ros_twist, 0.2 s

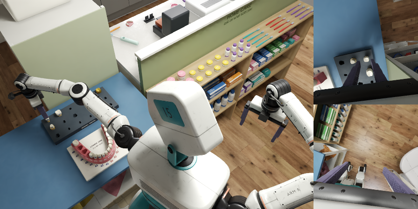R 412 -154 293, 0 0 -100, 0 -100 0, 128. L -28 828 102, 0 -1 -100, 32 95 -1, 39. Base. Camera -284 -199 1235, 47 40 -79, 61 -79 -4

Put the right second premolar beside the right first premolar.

right_twist: {linear: {x: 0.000, y: 0.000, z: 0.000}, angular: {x: 0.00, y: 0.00, z: 0.00}}
right_gripper: {position: 0.128}
left_twist: {linear: {x: -0.006, y: 0.012, z: -0.012}, angular: {x: -0.03, y: 0.00, z: -0.07}}
left_gripper: {position: 0.039}
cmd_vel: {linear: {x: 0.000, y: 0.000}, angular: {z: 0.00}}
